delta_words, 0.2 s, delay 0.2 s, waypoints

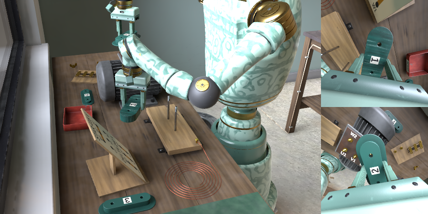R -145 450 1403, 0 100 0, -92 0 39, 46. L -93 584 1043, -1 100 1, -96 -1 27, 58. Base. Camera 716, 0 49 87, 100 0 0

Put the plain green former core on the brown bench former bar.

R right 0 close 10 L right 21 up 10 near 1 ccw 9 tipright 1 close 10 B500500500
